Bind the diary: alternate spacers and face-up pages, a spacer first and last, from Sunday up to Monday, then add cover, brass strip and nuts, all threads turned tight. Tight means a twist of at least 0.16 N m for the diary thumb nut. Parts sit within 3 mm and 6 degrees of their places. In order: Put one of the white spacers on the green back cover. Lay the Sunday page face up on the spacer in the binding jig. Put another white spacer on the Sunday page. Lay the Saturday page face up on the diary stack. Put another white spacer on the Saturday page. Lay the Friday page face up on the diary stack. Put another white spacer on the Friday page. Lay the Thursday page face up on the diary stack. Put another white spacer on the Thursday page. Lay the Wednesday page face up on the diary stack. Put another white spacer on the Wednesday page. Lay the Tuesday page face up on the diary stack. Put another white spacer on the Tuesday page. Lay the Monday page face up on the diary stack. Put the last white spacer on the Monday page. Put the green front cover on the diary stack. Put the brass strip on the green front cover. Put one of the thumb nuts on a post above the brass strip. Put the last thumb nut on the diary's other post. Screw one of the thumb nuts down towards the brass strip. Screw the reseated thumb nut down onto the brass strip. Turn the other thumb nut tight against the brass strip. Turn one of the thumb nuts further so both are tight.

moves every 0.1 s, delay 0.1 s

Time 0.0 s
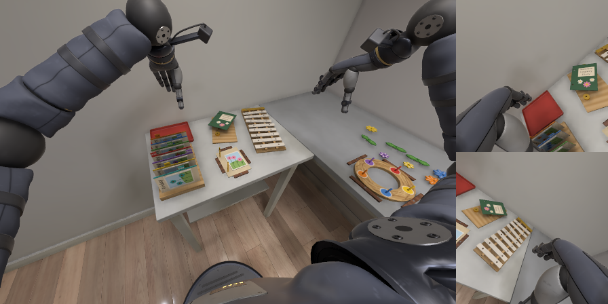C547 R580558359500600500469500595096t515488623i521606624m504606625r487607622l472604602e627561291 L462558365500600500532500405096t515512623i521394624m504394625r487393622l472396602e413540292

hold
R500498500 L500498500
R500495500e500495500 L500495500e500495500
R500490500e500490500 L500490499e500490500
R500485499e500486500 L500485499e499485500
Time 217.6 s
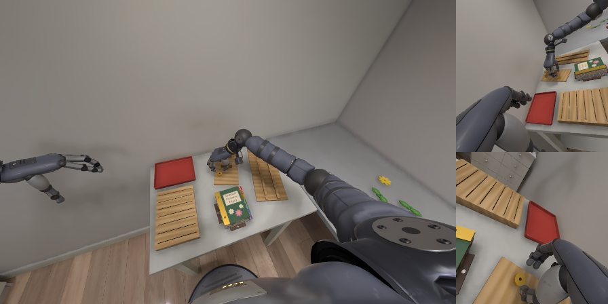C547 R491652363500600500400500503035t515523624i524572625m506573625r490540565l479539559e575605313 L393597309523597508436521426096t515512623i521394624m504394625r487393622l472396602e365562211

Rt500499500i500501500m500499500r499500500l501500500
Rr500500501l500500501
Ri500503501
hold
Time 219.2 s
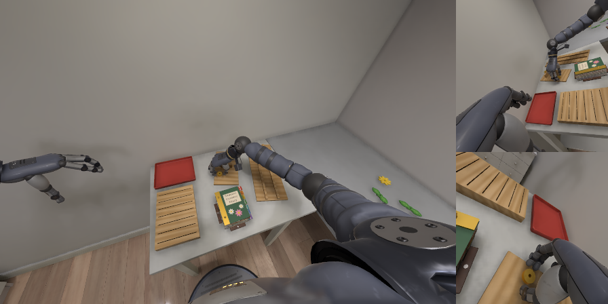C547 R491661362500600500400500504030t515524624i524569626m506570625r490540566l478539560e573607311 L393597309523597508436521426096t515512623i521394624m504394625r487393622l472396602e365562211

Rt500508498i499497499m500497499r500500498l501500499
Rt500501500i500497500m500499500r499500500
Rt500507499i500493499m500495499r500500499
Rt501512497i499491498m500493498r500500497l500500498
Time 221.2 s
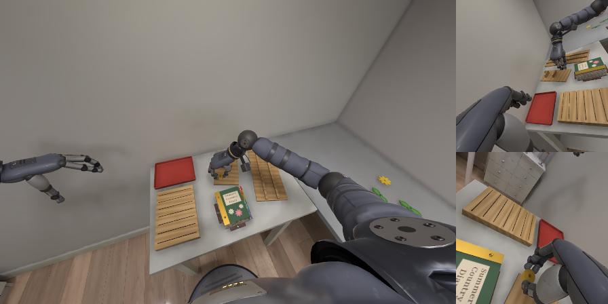C547 R494640342500600500400500493017t515531624i524562626m506564625r490543556l478542551e584604310 L393597309523597508436521426096t515512623i521394624m504394625r487393622l472396602e365562211

R507499445499491500500
R507502445499491500500
R507502446500491500500
R507503451500492500500
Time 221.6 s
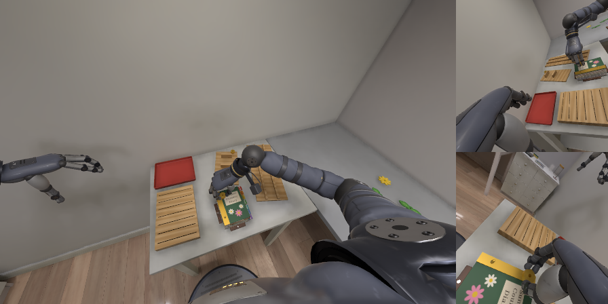C547 R497640319500600500402500479017t515531624i524562626m506564625r490543556l478542551e593604304 L393597309523597508436521426096t515512623i521394624m504394625r487393622l472396602e365562211

R506506460499493500500
R503511476499496500500
R501515491
R500510499
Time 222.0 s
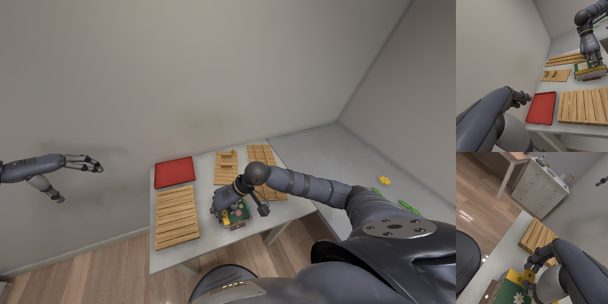C547 R499643305500600500404500472017t515531624i524562626m506564625r490543556l478542551e598605299 L393597309523597508436521426096t515512623i521394624m504394625r487393622l472396602e365562211

R500504501
hold
hold
R500499500
hold
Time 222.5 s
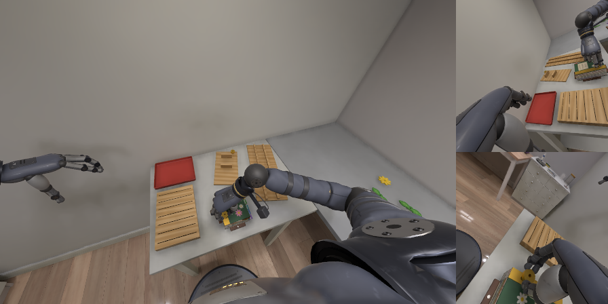C547 R499645305500600500404500472017t515531624i524562626m506564625r490543556l478542551e598606298 L393597309523597508436521426096t515512623i521394624m504394625r487393622l472396602e365562211

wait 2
R500502500
R500504500500499500500
R500505499
R500504499
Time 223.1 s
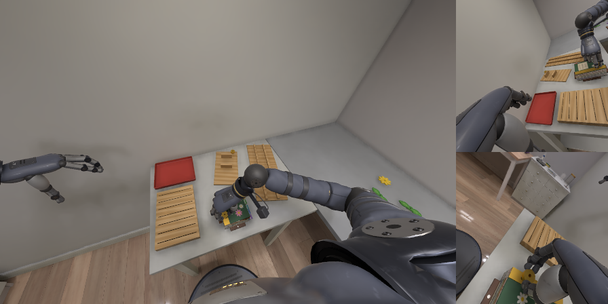C547 R499646305500600500404500471017t515531624i524562626m506564625r490543556l478542551e598606298 L393597309523597508436521426096t515512623i521394624m504394625r487393622l472396602e365562211

hold
hold
R500500500
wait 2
R501502500
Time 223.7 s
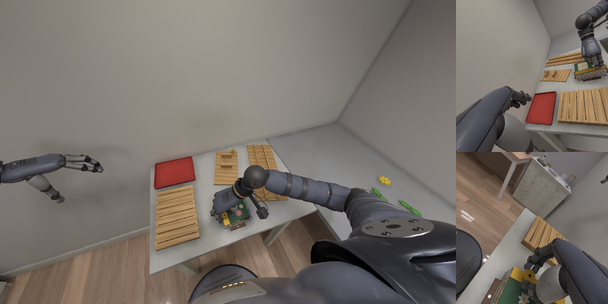C547 R499647305500600500404500471017t515531624i524562626m506564625r490543556l478542551e598606297 L393597309523597508436521426096t515512623i521394624m504394625r487393622l472396602e365562211

R501505500500501500500t502515495i498491497
R501504499500506500500
R500501499500511500500
R500501500501518500500
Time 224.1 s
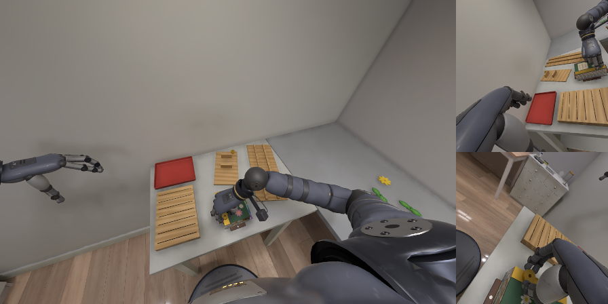C547 R499648304500600500403500477017t515531624i524562625m506564625r490543556l478542551e598606296 L393597309523597508436521426096t515512623i521394624m504394625r487393622l472396602e365562211

R500501500501524500500
R500501500500527500500
R500501500500528500500
R500501500500528499500
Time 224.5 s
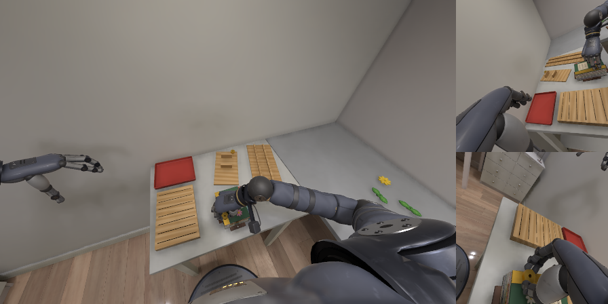C547 R499648305500600500401500511017t515531624i524562625m506564625r490543556l478542551e600609290 L393597309523597508436521426096t515512623i521394624m504394625r487393622l472396602e365562211

R500501500500526499500
R501501500500520500500
R501501500500514500500t502512497i499494498m500494498
R501501500500508500500t501504499i500498499m500498499
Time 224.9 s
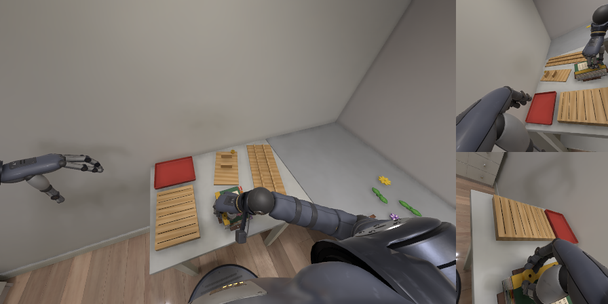C547 R499648304500600500410500543017t515531624i524562625m506564625r490543556l478542551e599615281 L393597309523597508436521426096t515512623i521394624m504394625r487393622l472396602e365562211

Rt500499500i500501500m500501500
Rt500498500i500502500m500502500
Rt500497500i500503500m500503500
Rt500496500i500504500m500504500
Rt500495500i500507500m500505500r500498504l500500503
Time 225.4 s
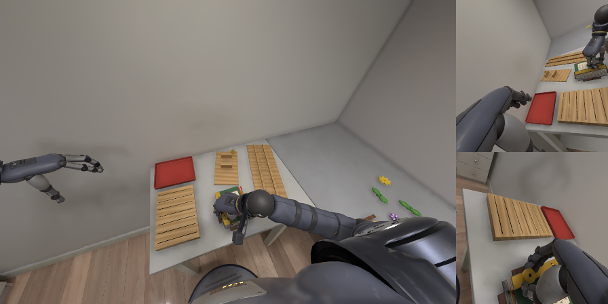C547 R499648304500600500412500547022t515528624i524565625m506567625r490543556l478542551e598617279 L393597309523597508436521426096t515512623i521394624m504394625r487393622l472396602e365562211

Rt500496500m500503500r500499503l500499503
Rr500498506l501498506
Rt500498500r500499504l500499503
Rr500500504l500500503
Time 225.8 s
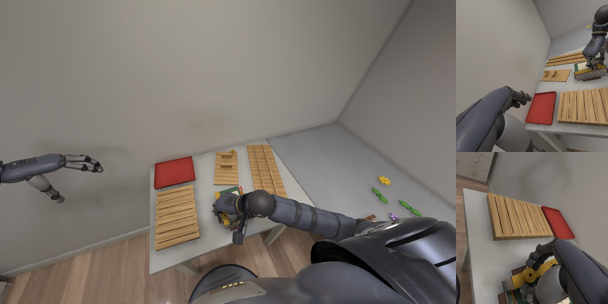C547 R499649304500600500412500547032t515524624i524571625m506571625r490541560l478540555e598617279 L393597309523597508436521426096t515512623i521394624m504394625r487393622l472396602e365562211

Rr500500502l500500502
Rr500500502
Rr500500502
Rr500500502l501500501
R500498500r500499501
R500491500
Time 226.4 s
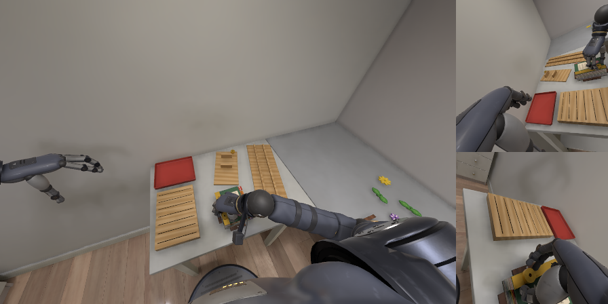C547 R499648304500600500412500547034t515522624i524572625m506571625r490541565l478540559e598617279 L393597309523597508436521426096t515512623i521394624m504394625r487393622l472396602e365562211

R500483502l500499501
R501481515500503499500t500504500i499497500m500498500l500499500
R503484530500507499500t500501500i500499500m500499500
R505490543500511500500t500505500i500497500m500498500
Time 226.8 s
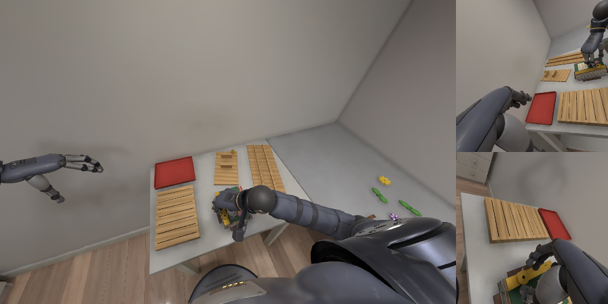C547 R499643307500600500413500549032t515523624i524571625m506571625r490540566l479539560e596616282 L393597309523597508436521426096t515512623i521394624m504394625r487393622l472396602e365562211

R506496550500512500500t500499500i500501500m500501500
R507499553500513500500i500501500
R507500554501513500500
R507500553501513500500
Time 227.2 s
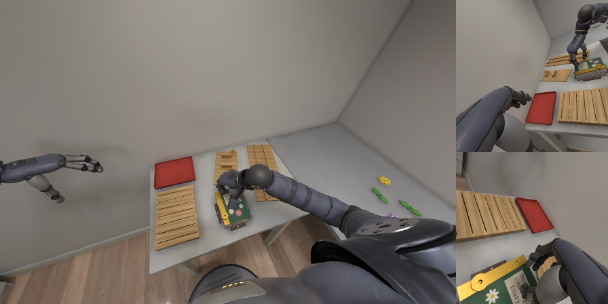C547 R501640327500600500422501563031t515525624i524570625m506570625r490540566l479539559e593615288 L393597309523597508436521426096t515512623i521394624m504394625r487393622l472396602e365562211

R506499553501513500500
R506500553501513500500
R507501553501514501500
R507502553502514501500
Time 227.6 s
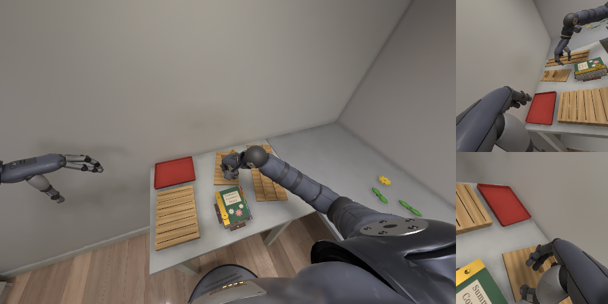C547 R504640350501600500436500577032t515524624i524571625m506571625r490540566l479539559e588614295 L393597309523597508436521426096t515512623i521394624m504394625r487393622l472396602e365562211

R507503553502514500500
R507504552502514501500
R507504553503515501500
R507504552503515501500
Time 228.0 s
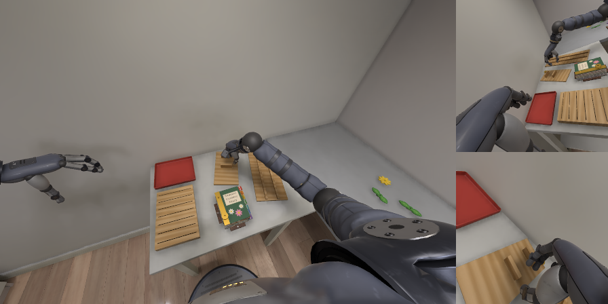C547 R507641373499600502453498588032t515524624i524571625m506571625r490540566l479539559e580613302 L393597309523597508436521426096t515512623i521394624m504394625r487393622l472396602e365562211

R506505551502514501500
R504512543502510500500
R501520533502507500500
R499522520
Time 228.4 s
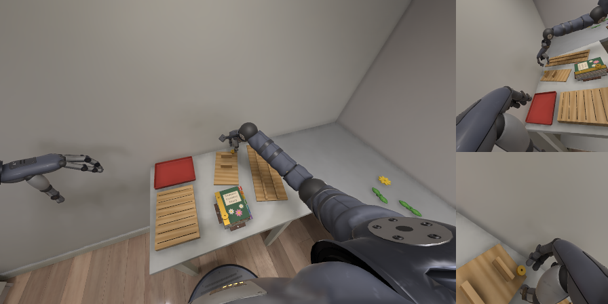C547 R510645394499600504471496596032t515524624i524571625m506571625r490540566l479539559e570611309 L393597309523597508436521426096t515512623i521394624m504394625r487393622l472396602e365562211

R498519511
R498511504
hold
hold
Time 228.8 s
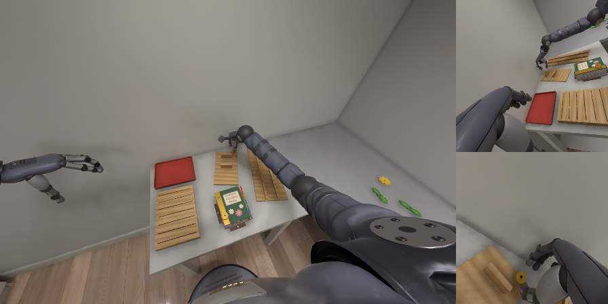C547 R509652400498600505474495596032t515524624i524571625m506571625r490540566l479539559e565610310 L393597309523597508436521426096t515512623i521394624m504394625r487393622l472396602e365562211

hold
hold
R500506502
R500512504500501500500
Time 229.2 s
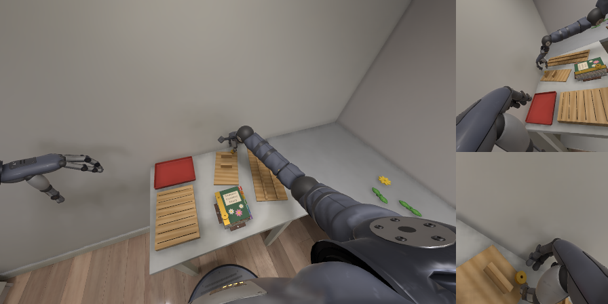C547 R509652400499600505474495596032t515524624i524571625m506571625r490540566l479539559e565610310 L393597309523597508436521426096t515512623i521394624m504394625r487393622l472396602e365562211

R499514504
R499514502
R500513500
R501512499
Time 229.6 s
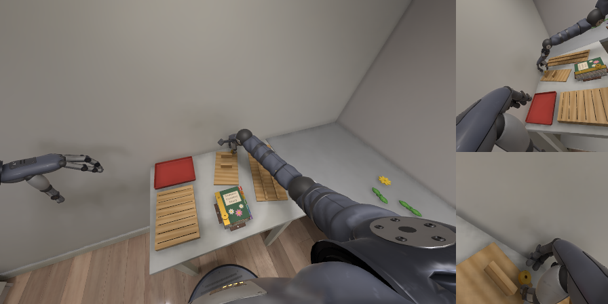C547 R509658402499600505475495597032t515524624i524571625m506571625r490540566l479539559e563611310 L393597309523597508436521426096t515512623i521394624m504394625r487393622l472396602e365562211

R501507500
R500502500
hold
Rt500503500i500496500m500496500
R500500500t500510500i500490500m500490500
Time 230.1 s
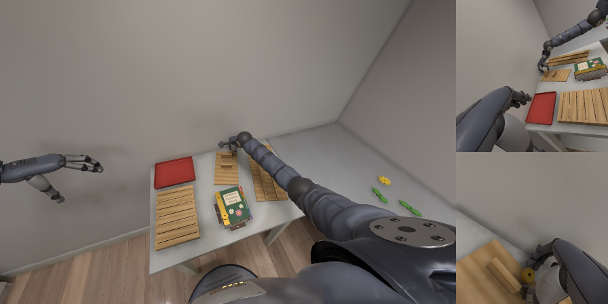C547 R509661402499600505475495597032t515524624i524570625m506571625r490540566l479539559e562611310 L393597309523597508436521426096t515512623i521394624m504394625r487393622l472396602e365562211

Rt500503500i500498500m500499500
Ri500497500m500498500
Rt500502499i499497499m500498499
Rt501509498i499493498m500494498r500501498l500501498
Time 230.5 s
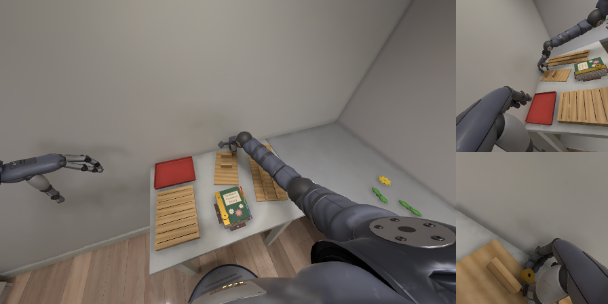C547 R509661402499600505475495597022t515528624i524565626m506566625r490540566l479539559e562611310 L393597309523597508436521426096t515512623i521394624m504394625r487393622l472396602e365562211

Rt501515496i499491497m500492497r500500497l501500497
Rt501516496i499492498r500500497l501501497
Rr500500497l501501498
Rr500500497l500500498
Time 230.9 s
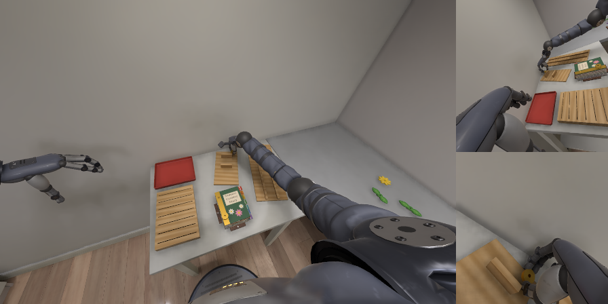C547 R509661402499600505475495597018t515530624i524562625m506564624r490540563l479540556e562612310 L393597309523597508436521426096t515512623i521394624m504394625r487393622l472396602e365562211

Rm499493498r500500497l500500498
Rr500500497l500500498
hold
R500498500r500501498l500501498
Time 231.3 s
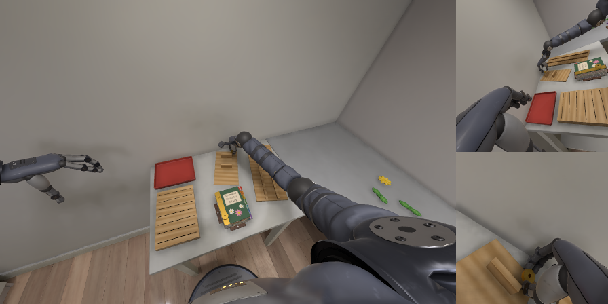C547 R509661402499600505475495597018t515530624i524562625m506564625r490540559l479540553e562611310 L393597309523597508436521426096t515512623i521394624m504394625r487393622l472396602e365562211

R500490500
R500480499
R499471493500496500500r499501499l500501499
R497467485500492500500
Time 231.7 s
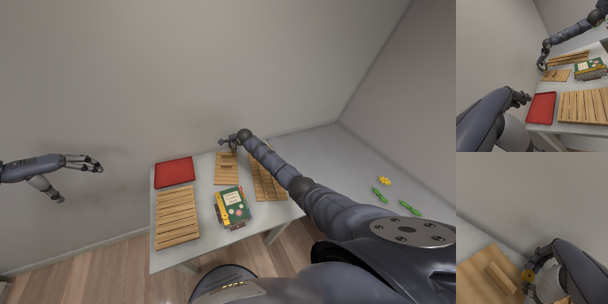C547 R509655401499600505474494596018t515530624i524562625m506564625r490541557l478541552e563611310 L393597309523597508436521426096t515512623i521394624m504394625r487393622l472396602e365562211

R495472476499487500500
R494480469499483499500r500501499
R493485466499481499500
R492487465499481500500e523498495
